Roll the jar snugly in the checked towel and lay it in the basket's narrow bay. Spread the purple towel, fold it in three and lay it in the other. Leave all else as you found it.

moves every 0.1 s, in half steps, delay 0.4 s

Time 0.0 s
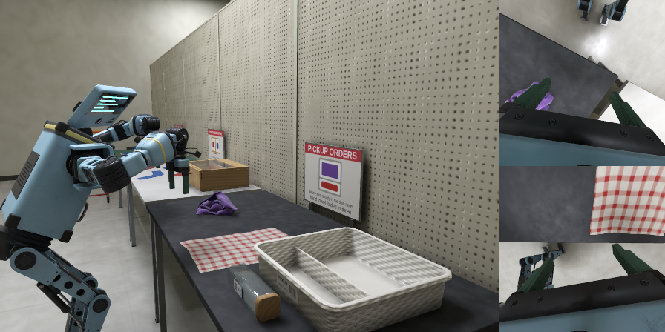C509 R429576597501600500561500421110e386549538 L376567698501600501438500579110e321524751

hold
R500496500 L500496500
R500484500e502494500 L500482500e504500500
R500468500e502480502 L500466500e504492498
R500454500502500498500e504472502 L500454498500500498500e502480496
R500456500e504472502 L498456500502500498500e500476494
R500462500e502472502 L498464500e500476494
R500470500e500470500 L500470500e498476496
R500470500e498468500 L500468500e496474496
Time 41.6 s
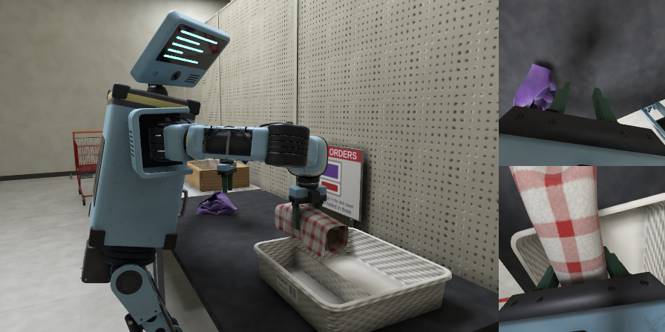C509 R546589515500600500592500540068e519518445 L474590649500600500463500407042e406524683

R500510428
R500522432
R500530438500500500500
R499530446
R500518470
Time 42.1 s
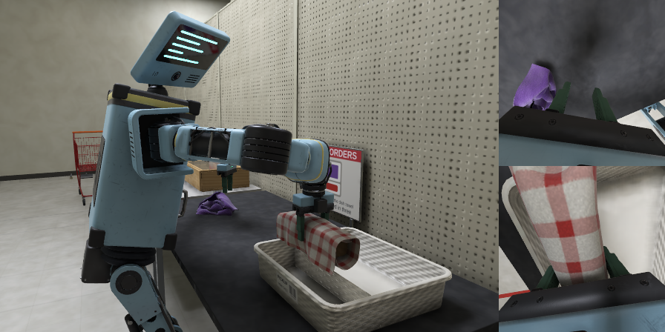C509 R546590492500600500591500541068e507519428 L474590649500600500463500407042e406524684

R500504492
hold
hold
hold
hold
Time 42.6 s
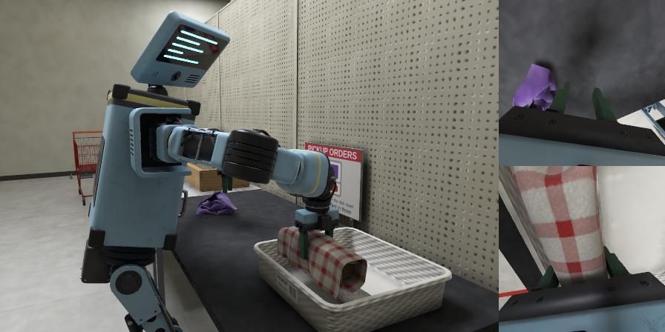C509 R546597481500600500591500542068e501520423 L474590649500600500463500407042e406524684

hold
hold
hold
hold
hold
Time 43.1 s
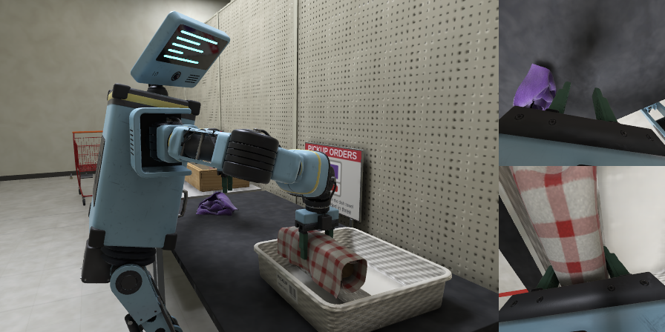C509 R546597481500600500591500542068e501520423 L474590649500600500463500407042e406524684

hold
hold
R500506500505500488500
R498514500509500478500
R496516498511500477500
R498516500511500477500
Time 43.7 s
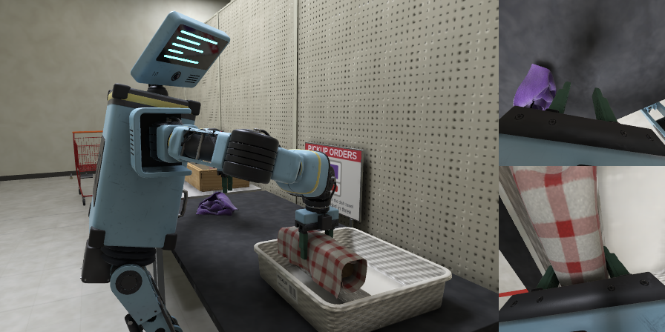C509 R546597481500600500591500542068e501520423 L474590649500600500463500407042e406524684

R500520500511500475500
R502526502511500477500
R500542502507500486500
R498558500500500498500
R496552498495500510500
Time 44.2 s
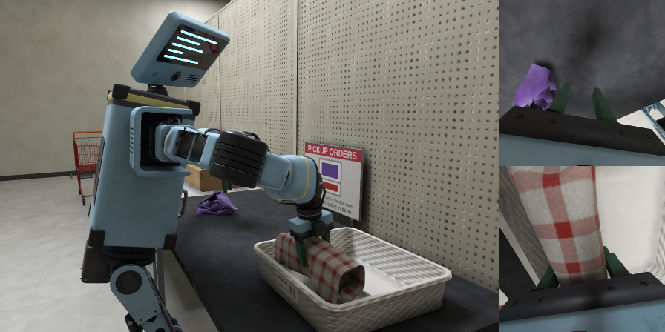C509 R546601481520598509589478541068e492521417 L474590649500600500463500407042e406524684

R490538495491500520500
R488528493489500523500e533504526
R486526493487500525500e534502528
R488522493487500523500e532504528
R486524493489500523514e529506526
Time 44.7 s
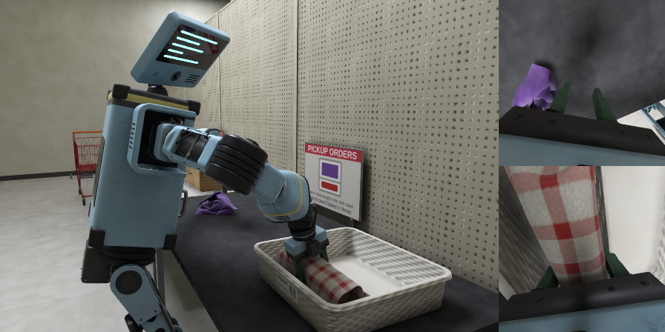C509 R546614481523597511588474540068e496524420 L474590649500600500463500407042e406524684

R492514498493500514500
R496504500498500504500
hold
R500500498
hold
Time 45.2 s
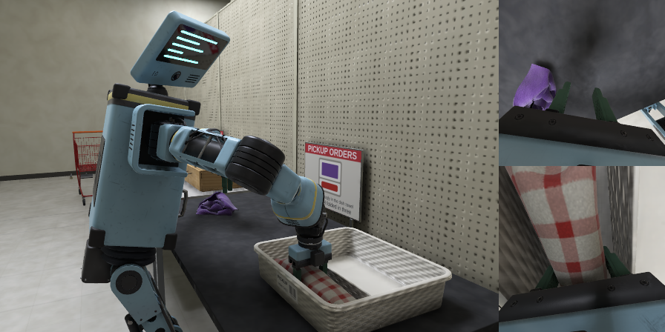C509 R542622480501600500591499542082e504525427 L474590649500600500463500407042e406524684

hold
hold
hold
R500472500
R502444500
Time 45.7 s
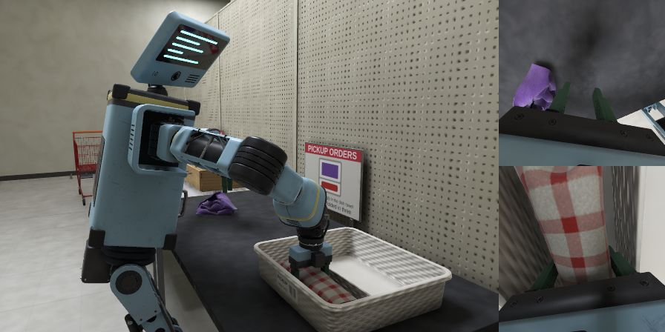C509 R542622479500600500591500542082e504526427 L474590649500600500463500407042e406524684

R504430502
R502428506500500502497 L500500498
R499420520500502502500 L504500492502496500500
R494412536502504502500 L509500484504492500500
R489414555502504504500 L509502478506490500500
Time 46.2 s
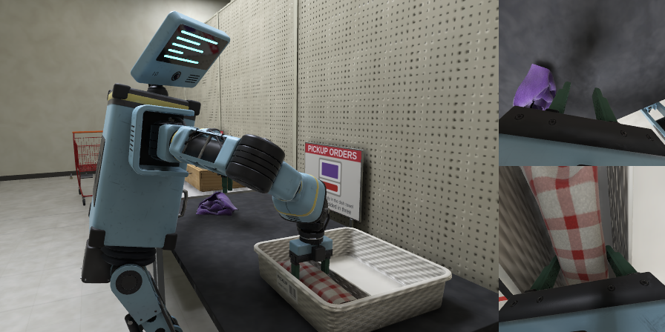C509 R542614479500600500591500541082e501523424 L474590649500600500463500407042e406524684

R486424571502504506500e532478528 L511502475506490498500
R485446581503512510500 L511500479504492498500
R483464585507520514495 L507500484504496500500
R483474591509522519500 L507500486504496500500
R482478597509522519494 L507500486502496498500
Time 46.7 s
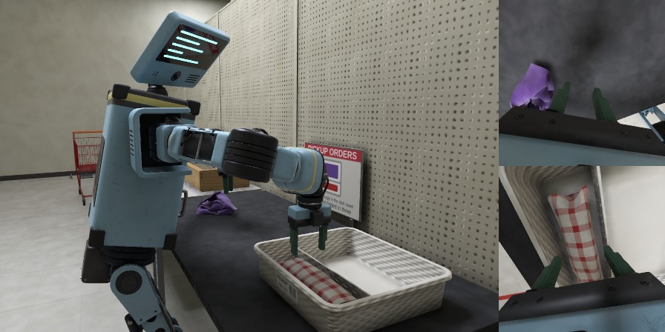C509 R540591489498600502592501539079e504518426 L475590645500600503469503405042e411525683

R480482601509524519500e546494567 L505500490502496498500
R480484605507524520496e544494571 L505500490502494500500
R482490605507522520500e540500572 L505500490502494500500
R480496603507522520497e536506572 L505502490502496500500
R482500599505522520500e532510572 L503502490502496500500
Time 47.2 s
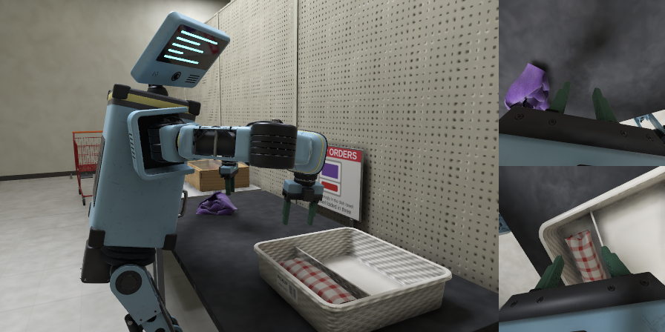C509 R536582515485598510597513522070e516516441 L478590641501600507473507404042e415526682

R483506595505520520497e526516572 L505500490504496500500
R483514595505520520500e522520571 L505498490504496498500
R483522595503520520496e518526575 L504500492502496498500
R483530595503520520500e514534577 L504502492
R482530597503520520497e508536577 L504498492502496500500
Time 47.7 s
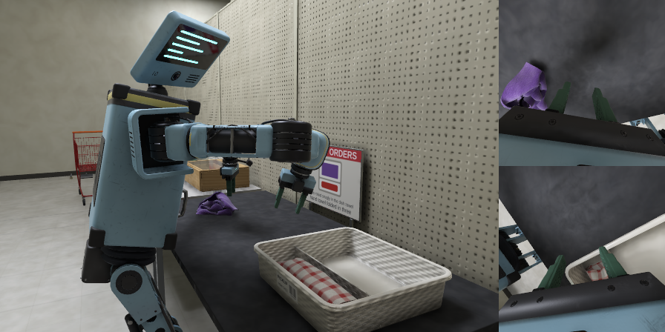C509 R530580543469593520595532502060e526518461 L479591638500600509478509403042e419526680

R483538591501520522500e504540578 L503500490502496500500
R483540591501518522497e498544578 L505500490502496498500
R485538589501518522500e491546580 L505500490502496498500
R485538589501518522497e485546581 L505500490502496500500
R485544589501516520500e477548587 L507500488504496500500
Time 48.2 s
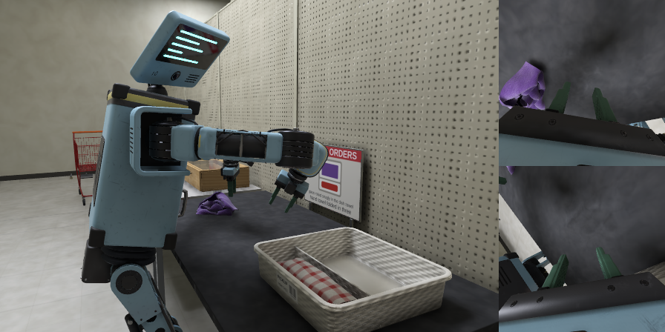C509 R525587570455584529585550486053e529527483 L480590636501599511482511402042e422526679

R485548589501514518497e469550592 L507500486504494498500
R487548583499512516500e461546592 L507500484502494498500
R488548573499512516500e453542593 L505502486502494498500
R488548571501514512500e445538587 L507500486504494498500
R490546572504516508500e439534585 L507500484504494500500
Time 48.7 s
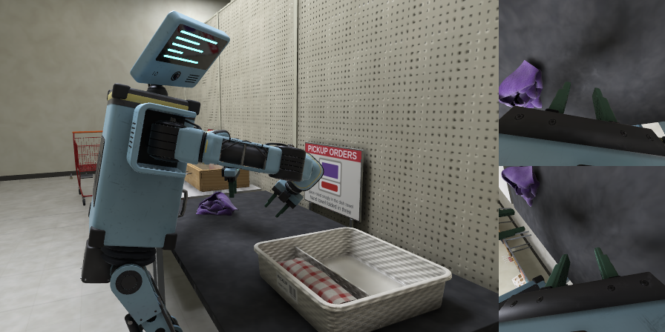C509 R521599595443573537569567473044e524540508 L481590633501599514486514402042e426527678

R493536550504512504500e452526561 L505502488502496500500
R497516522504506500497e481510523
Re498500502
hold
hold
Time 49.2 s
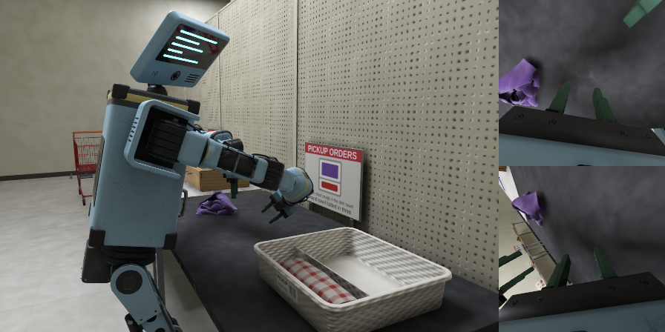C509 R517612615439565545555576466044e509550531 L483591629501599517491517402042e431528676

R502500500
hold
hold
hold
B500501500
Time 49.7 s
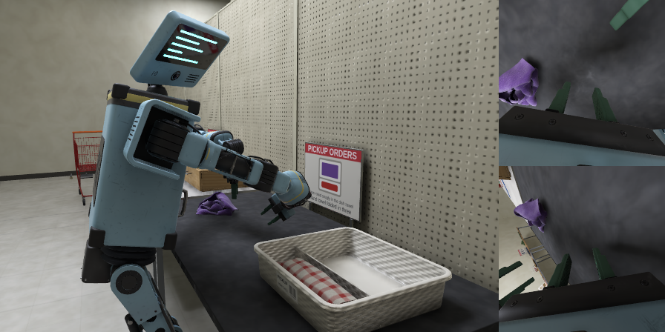C509 R517613616440565547555576466041e509550531 L483591629501599517492517402042e431527675

B500505500
B500509500
B500513499
B500517499
B500521499
B501525499
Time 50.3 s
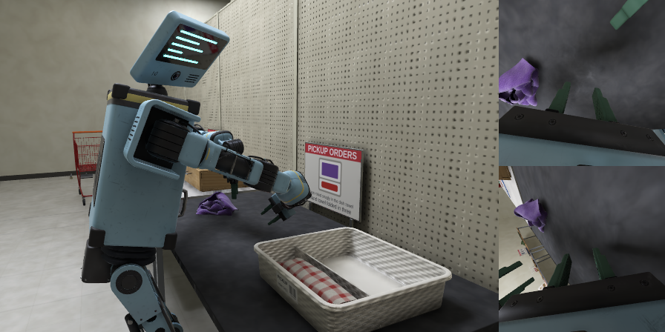C509 R517612617440565547555576466041e508550533 L483590629501598517491517402042e430527677

B501528499
B500531498
B500533498
B501535498
B501535499
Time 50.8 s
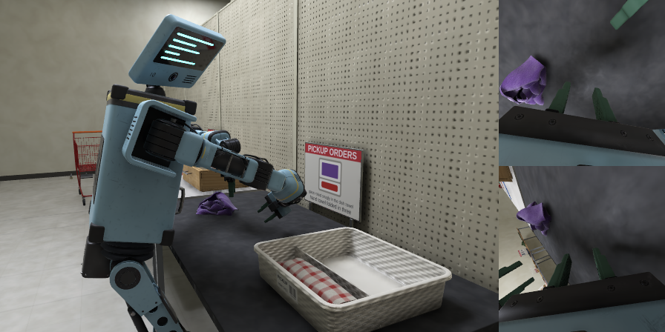C509 R513612627440565547555576466041e503550544 L479590640502598517491517402042e426527688

B500536499
B500537498
B501537498
B501537498
B500535498
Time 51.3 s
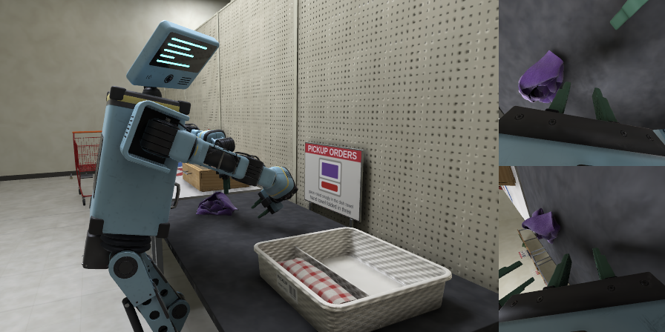C509 R506612644440565548555576466041e495550561 L472591657502599517491517402042e419527706

B500533498
B500531499
B501528499
B501525499
B500522499
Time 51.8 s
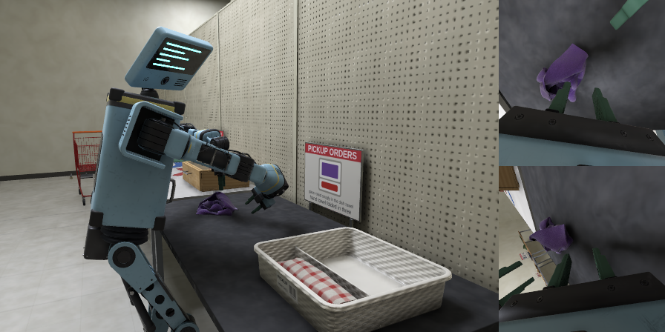C509 R498613662441565548555576465041e488550578 L465591675502599517490517402042e413527724

B500518499
B500514499
B500509500
B500505500
hold
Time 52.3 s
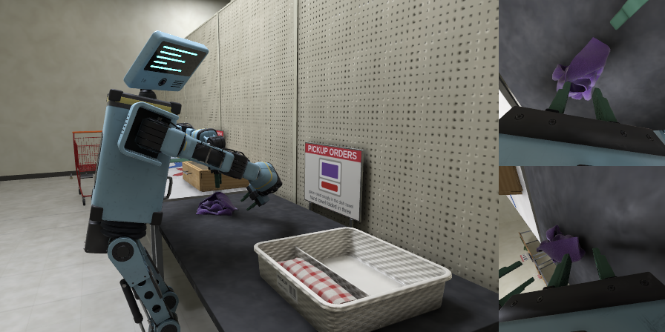C509 R493613674441565548555576465041e483550590 L460591688502599517489517402042e408527736

hold
hold
hold
hold
R485516515502500496500 L491520514500498500500
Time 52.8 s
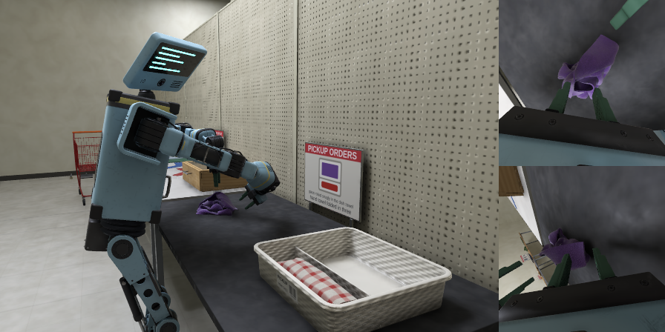C509 R492612677441565548555576465041e482550593 L458591691502599517489517402042e407527739

R472530528504502492500 L483540525
R466532532504502492500 L480550529500496500500
R472524528502500492500 L487546523
R475518521 L493546516500498500500
R481510515 L497548510
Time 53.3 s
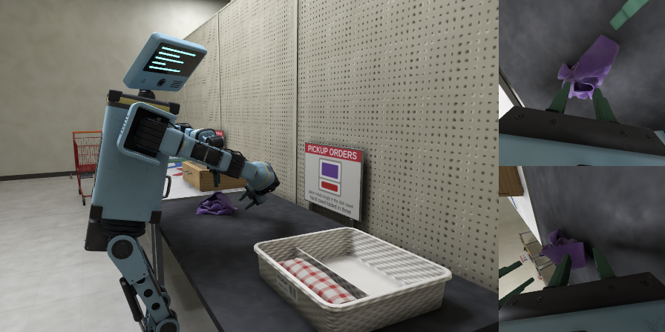C509 R490615679442565549556575466041e480552594 L457594693502598517490517402042e404529740

R483508511 L502544508
R483506511 L502538506
L500524504
hold
hold
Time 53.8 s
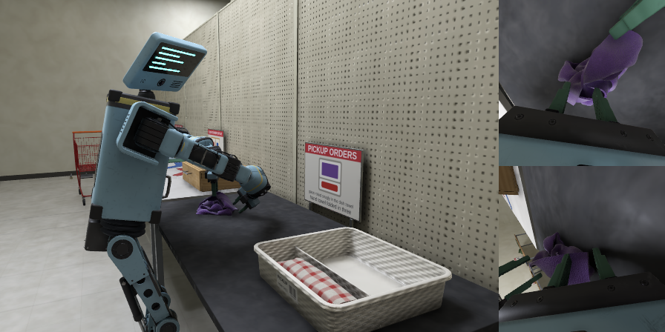C509 R483620686445567550559574467041e476554597 L455607698501598517492517402042e401535740

R500500500502500500500
hold
hold
hold
R500500500500500500490 L500500500500500500490
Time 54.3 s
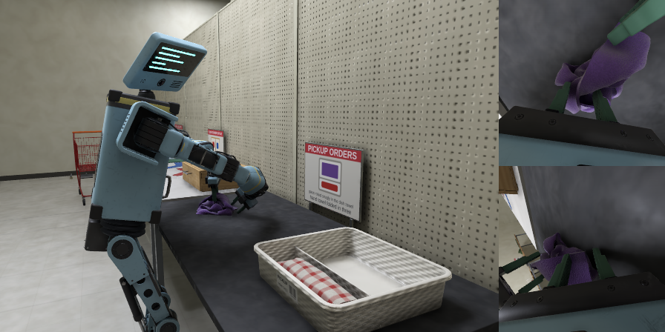C509 R481621687445567551559574467041e475554598 L455611698501598517492517402042e401536740

R500500500498500500480 L500500500500500500490
R498500500 L500500500500500500490
R498500500500500500500 L500500500500500500490
R500500500
L500500500500500500497
hold
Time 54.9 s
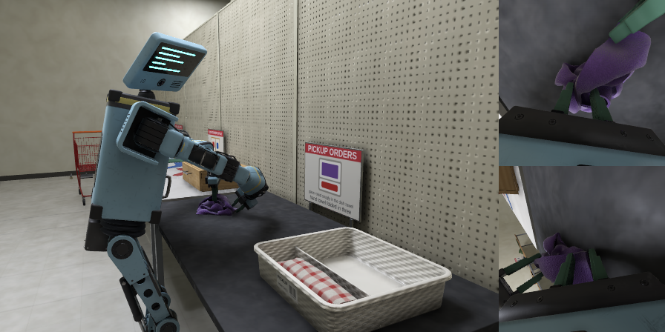C509 R481621687445567550559574467021e475554598 L455611698501598517492517402032e401536740

hold
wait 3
L500500500500500500503
hold
L500500500500500500497
hold
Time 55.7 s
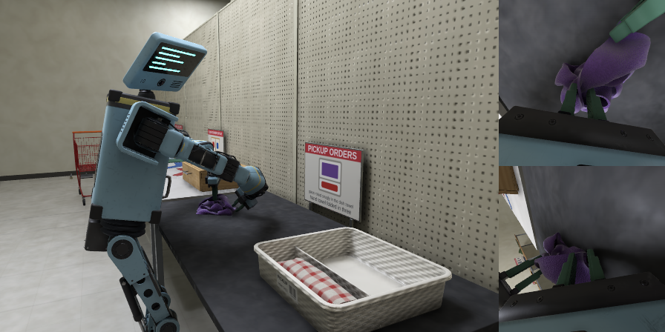C509 R481621687445567551559574467021e475554598 L455611698501598517492517402019e401536740

hold
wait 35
R500500500500500500490 L500500500500500500490
hold
R498500500
R498500500500500500497
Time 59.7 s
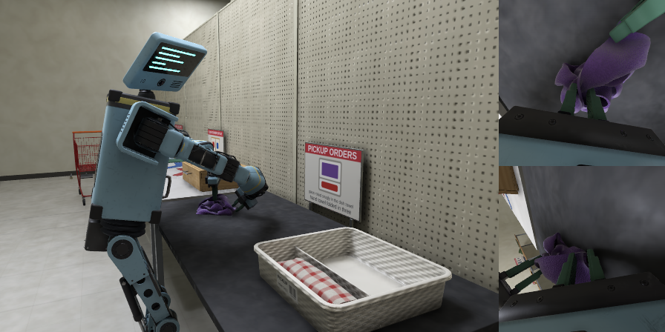C509 R481621687445567551559574467021e475554598 L455611698501598517492517402019e401536740

hold
R502500500500500500503
R502500500500500500495 L500500500500500500495
R500500502500500500495
R498500502
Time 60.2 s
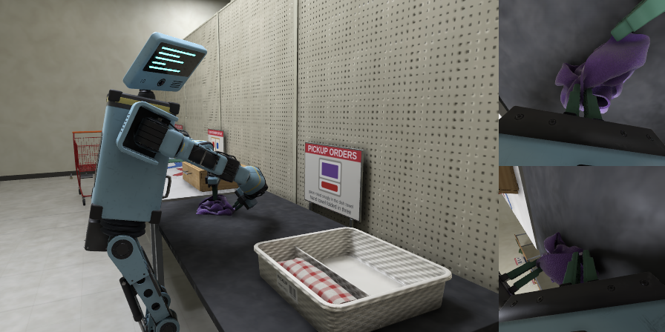C509 R481621687445567551559574467007e475554597 L455611698501598517492517402009e401536740

hold
hold
hold
R504474492504498496490 L504478498500506500500
R507448486507494490500 L508458496498512502500
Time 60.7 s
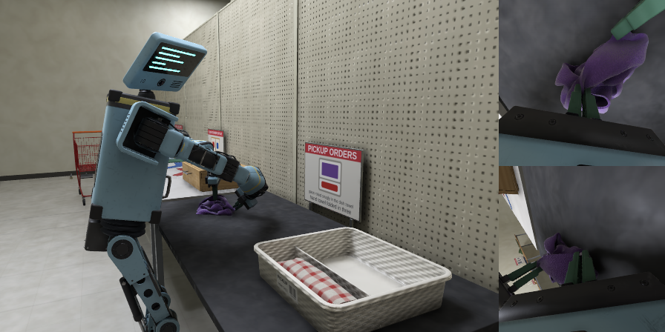C509 R481621687445567551559574467004e475554598 L455611698501598517492517402005e401536740

R509438478509494488500e557460441 L510450493498514502500e508470502
R507440478509494488500e549460447 L510454493498514504500
R511444475511490485500e543464446 L517458489496520504500
R516450469513488481500e539466444 L523462483496526504500
R522454459515486477500 L529464478496528504500
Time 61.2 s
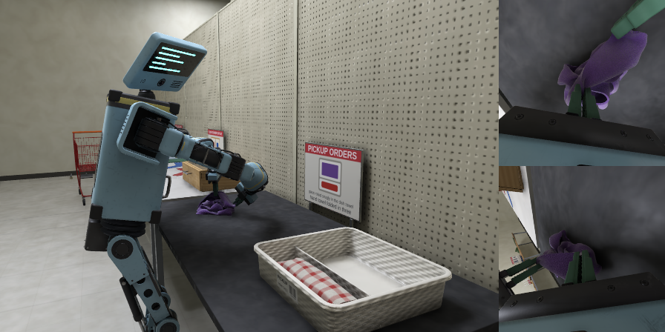C509 R482612685448568552565571472003e485549588 L456604697502599516485516403005e401532741

R527454451515486477500 L534468470496528504500
R529460448513486477500 L540472464496528504500
R529462446513486477500 L544474462496528504500
R531464444511486477500e520470433 L544474462496528504500
R533468440511486477500e516470433 L544474460496526504500
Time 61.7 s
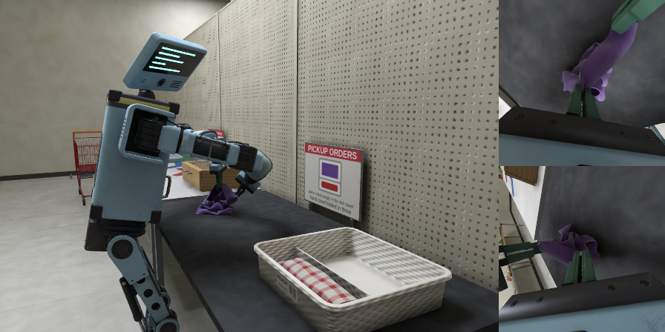C509 R487598675456571556580559488003e495540571 L463593692501599512462512408005e408527738

R534468438511486475500e510474430 L547476457496528502500
R536470436511486475500e506478430 L551476455494528502500
R540472434511484475500e502480430 L555478451494528502500
R542474428510484472500 L559480445496530502500
R542474428510486472500 L559480443496530500500
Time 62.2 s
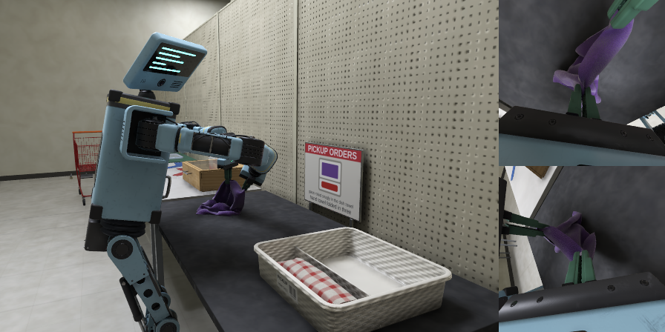C509 R496587659466573559592539505003e500532552 L476586681500600508439506421005e421525730

R540478430510486472500 L559482443494530500500
R538478436508484472500 L555482449494528500500
R535480444507484474500e487486445 L551484455496528500500
R522486463505490482500 L532490472496520500500
L511496491
